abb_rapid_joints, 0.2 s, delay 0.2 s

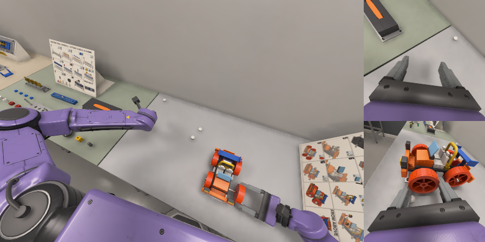R joints 125 117 9 130 115 42 -133, 299 -173 897, 27 88 -39, 92 -11 38, 67. L joints 88 69 70 124 -119 -98 -44, 511 347 958, 56 44 -70, 61 -79 0, 78. Torso joints 810. Base. Camera 122 22 1520, 59 19 -79, 30 -95 0
T_ROB_R: MoveAbsJ [125.4,117.4,9.2,129.7,114.6,42.4,-132.9], vmax, fine, tool0;
T_ROB_R: g_MoveTo 67.5;
T_ROB_L: MoveAbsJ [88.2,69.2,69.9,124.3,-119.3,-97.7,-44.2], vmax, fine, tool0;
T_ROB_L: g_MoveTo 77.5;
Set_torso [810.5];
Set_base [0.0,0.0,0.0];

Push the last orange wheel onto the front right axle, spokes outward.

T_ROB_R: MoveAbsJ [128.0,117.5,5.7,130.6,113.3,39.4,-132.3], vmax, fine, tool0;
T_ROB_R: g_MoveTo 57.7;
Set_base [-0.1,0.0,0.0];
